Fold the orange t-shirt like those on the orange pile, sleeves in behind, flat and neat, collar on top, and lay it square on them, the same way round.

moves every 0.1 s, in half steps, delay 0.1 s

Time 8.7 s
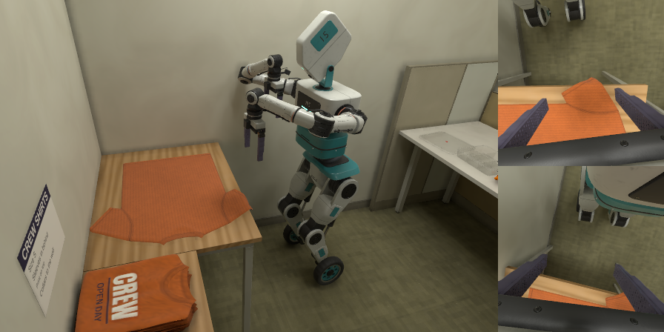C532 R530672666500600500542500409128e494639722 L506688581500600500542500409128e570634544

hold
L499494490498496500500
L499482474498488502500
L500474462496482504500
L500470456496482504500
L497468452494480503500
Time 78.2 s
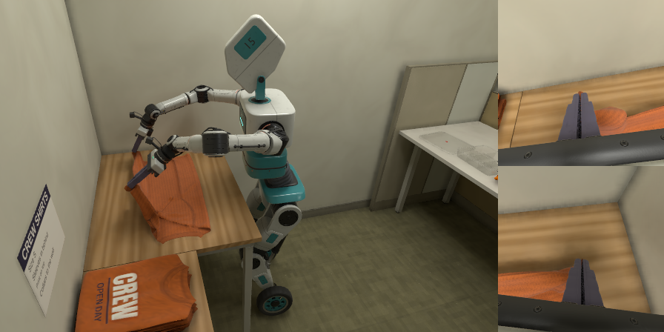C532 R343727648451587500499500600002e435659695 L378703532426564480474500596003e474631494

R500500500 L500500500
hold
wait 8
R496504498 L490508497
R492508497500502502500 L479516494
R490510497 L475520492e489506509
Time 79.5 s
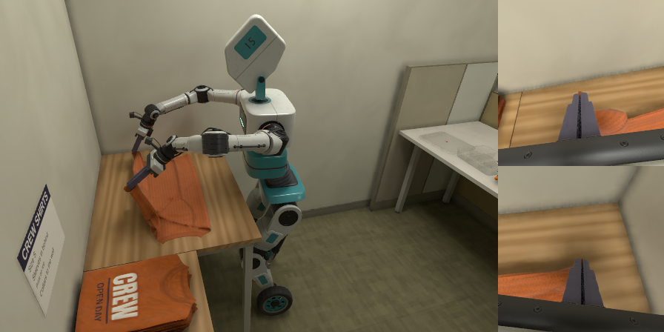C532 R342728648451587500500500600002e434660694 L376705532426564480474500596003e473632495

R489510495500502502500 L475522490
R487510495500502502500 L473522491498500502500
R486510497500502504500 L469524491
R485510495500502504500 L467526489500500502500
R487512495500504504500 L469526489
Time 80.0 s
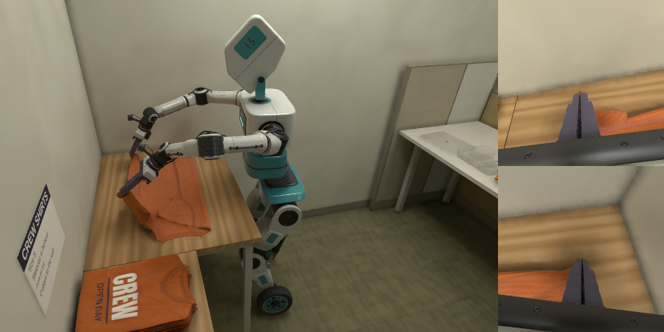C532 R339731647449586501502500600002e433662690 L368712529425563479473500596003e469637498

R487514495 L469528489500500502500
R487514495500502502500 L469530491
R487514495500502502500 L469532491498500502500e485518516
R487514495500502504500e497502486 L471532489
R487514495500502504500 L471532491
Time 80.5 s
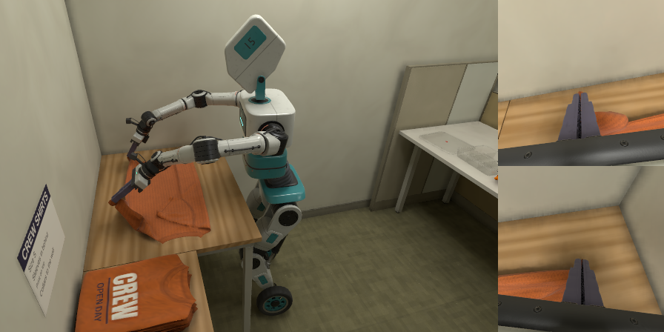C532 R335735646447585503505500600002e432664686 L359720526425562479474500596003e464643502

R488514497500504502500 L471532491500500502500
R490516497500504502500 L473530491
R489514495 L475530490
R492512497500502502500 L475528492
R492512497 L477526494
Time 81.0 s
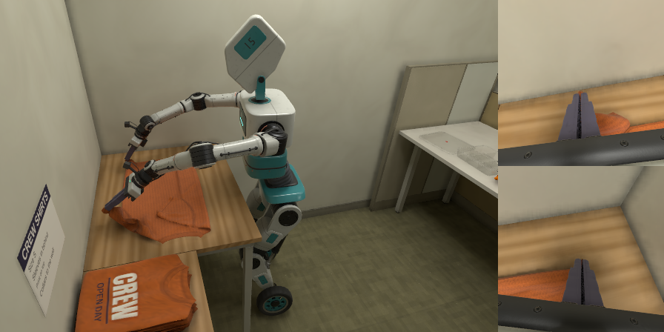C532 R332738644445584504507500600002e431666681 L352729523424562479473500596003e461651506

R494512497500502502500 L481524494
R494510497 L483522494
R496506498500500502500 L490512497
hold
hold
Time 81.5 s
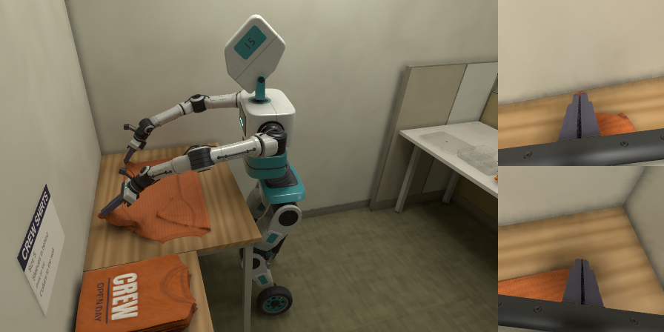C532 R331741644444583505508500600002e431667679 L348733522424562479474500596003e459655509

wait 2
L500500500
R502498500 L502496502
R506492503500500498500 L519482506
R511484505499498494500 L535464511500500498500e516458476
R515480505499496492500 L544452514502500496500e518446476
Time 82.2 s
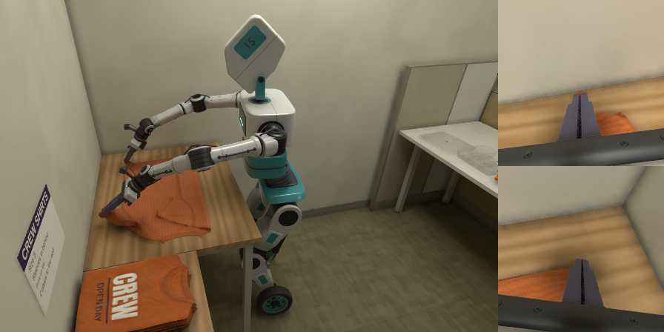C532 R332740644445584505508500600002e431666681 L351730523424562479474500596003e461650506

R517480506499496492500 L548452515
R519482508499496494500 L548454515500500496500
R521480506499496494500 L548452515500500496500
R523480508499498492500 L550450515501500494500
R523480506499498492500 L550454515
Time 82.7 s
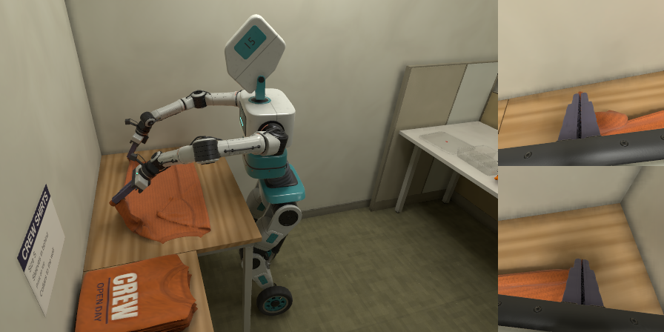C532 R337734646451587502504500600002e432662686 L364717528426564480474500597003e467639499

R523482508499496494500 L548458515502500496500e523464486
R525484508499496494500 L550462517e523462490
R527486509501498492500 L552468517500500496500
R527488509501498492500 L552474517500500496500
R527492507499496492500 L552484517502498496500
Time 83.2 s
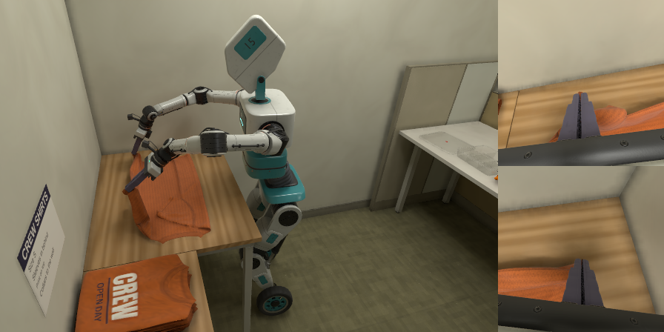C532 R344729648456590501502500600002e434659692 L378706532428567481474500597003e474630494

R527496509499496494500 L552492517502498496500
R527500507499496494500 L550504517500500496500
R527502507499496492500 L548514517500500496500e506494495
R525504508501496492500 L546522516502500496500e502498498
R523508508501498492500 L544528514502500496500e500506498
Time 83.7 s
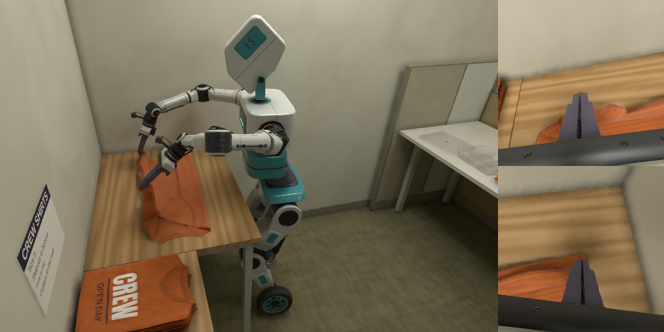C532 R351729651462593499498500600002e436658697 L392706537430569481474500596003e477629492

R523512508499498492500 L541536512502500496500e498512498
R521512506499496494500 L541536512
R519512506501496494500 L542536514500500496500
R517512504501496494500 L537534512500500496500
R508508503 L521522508
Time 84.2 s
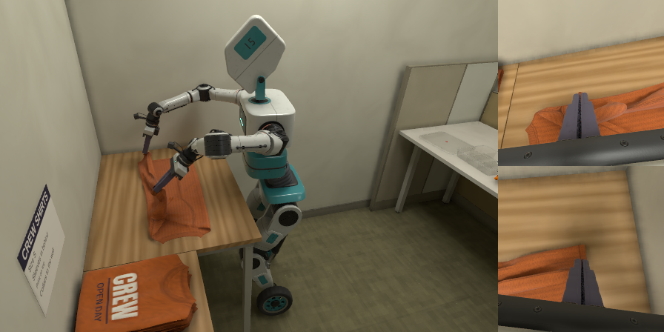C532 R357732652468595499495500600002e437659700 L404716541432571481474500597003e475633492

hold
hold
R500500500
hold
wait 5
R511504505500500496500 L515514505502500498500
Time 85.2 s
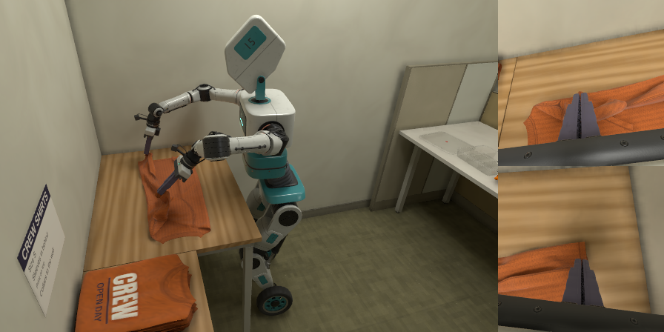C532 R358732653469595498494500600002e437660700 L406717541433572482474500597003e475633492

R523506512499500492500 L529530509
R529508513501500490500 L535534511500500498500e488514505
R529510511501500488500 L535534511e485514510
R529512509501500488500 L535536513500500498500e486518505
R529512509501500490500 L535538511502500496500e489524507
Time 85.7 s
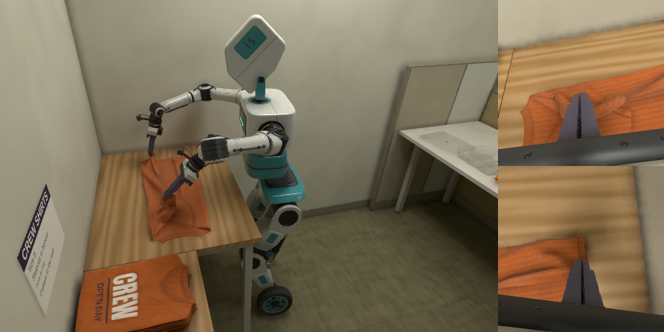C532 R364734656477597499495500600002e438660703 L414725544434573482474500597003e472638493

R531514509501500490500 L533534511e489524507
R529516511501500488500 L531532511500500498500e487524507
R525520510501500488500 L531534511500500498500e485522510
R523520508501500490500 L529532509500500498500
R521520506501498490500 L527528509502500496500
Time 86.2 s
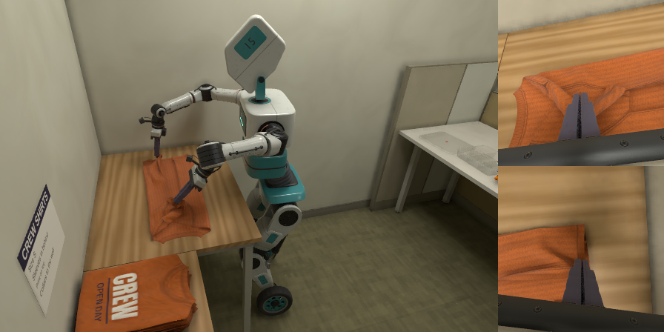C532 R372739658487599500495500600002e439661704 L422735547435574483474500597003e469645496

R519520506499498490500 L525526508
R515520505499500490500 L521524506
R510518503501500490500 L519522506500500498500
R506514501501500490500 L513516505
R502510502501500492500 L506510501502500498500
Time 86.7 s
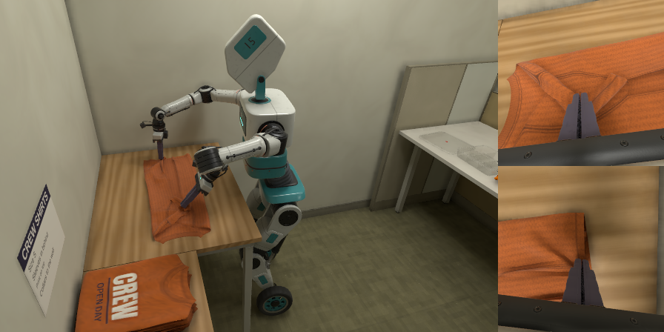C532 R376744659497600500494500600002e438663702 L428741549437576483474500597003e467650497

R502506500501500494500
L502502500500500498500
hold
hold
hold
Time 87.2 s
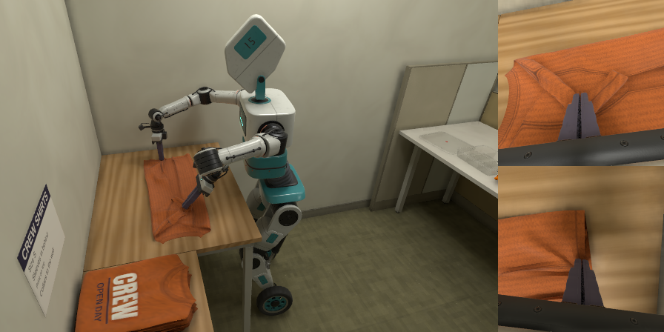C532 R376745659500600500494500600002e437664700 L429742549438577483474500597003e467650497

R496492500500500502500 L492488499
R492486499498500504500 L481472496500500502500
R487478495499500506500 L473458491e512462495
R483472494499500508500 L465450487498500502500
R477470492499500512500 L454440484498500504500
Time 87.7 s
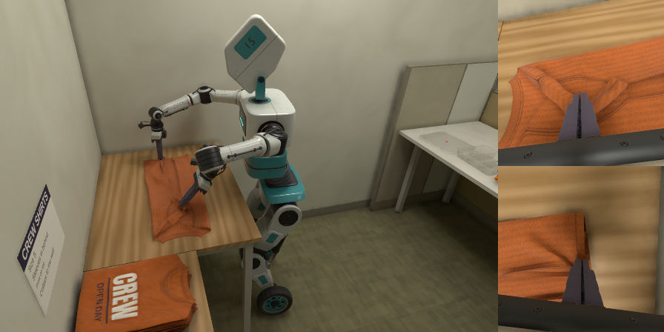C532 R374742659497600500494500600002e438662701 L424736547437576483474500597003e470643495

R471470491499500514500 L448434483499500506500
R467470489500500516500 L444432481499500506500e523454490
R462470486500500518500 L438430480499500506500e521454494
R458474486500500520500 L434432478499500506500e521462494
R454476484498498522500 L431438477498500504500
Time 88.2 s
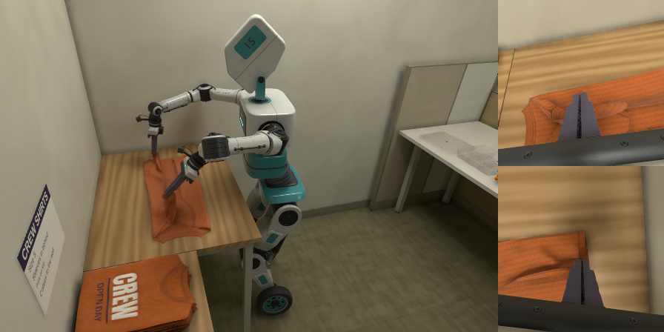C532 R365733656482598499495500600002e437659701 L409717542434573482474500597003e476631492

R452480485498498522500 L429444477498500504500
R452482485498500520500 L427452477499500506500
R450488483500500518500 L425468475499500506500e495492509
R448492483500500516500 L425486475499500506500e487498513
R450500485500500516500 L425506475499500506500e479514514
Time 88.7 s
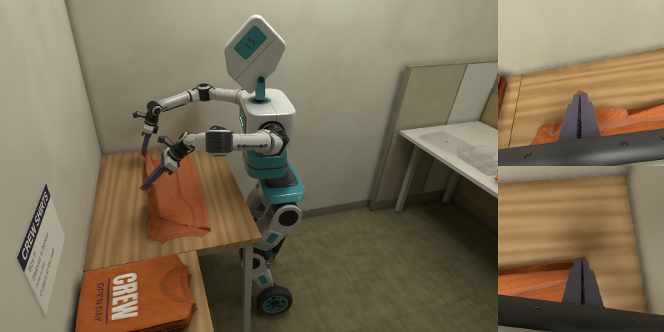C532 R352729651464593498494500600002e435659697 L389705536430569481474500596003e476628493

R452506485500500516500 L427522475499500506500e473526515
R456514486499500514500 L431534477499500506500e472532517
R461520488499500512500 L438546480499500506500e470538519
R467524489499500510500 L442552482499500506500
R471522491499500510500 L446554483
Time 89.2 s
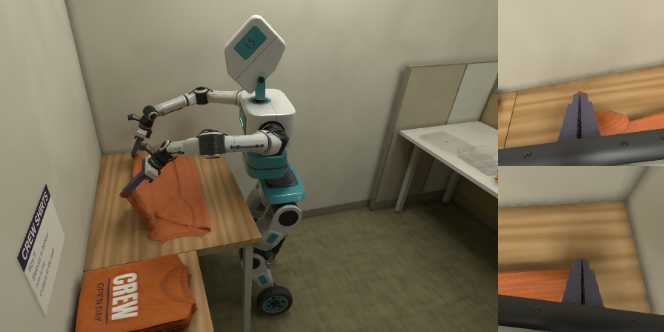C532 R340732647453588497494500600002e433663690 L370713529427566480473500596003e468637498

R477520492499500508500 L456548486498502504500
R483514494501500506500 L471536491
R496502498500500502500 L498510500
R511492505500500498500 L523484508
R521482508499500494500 L541466512500498496500e517468486
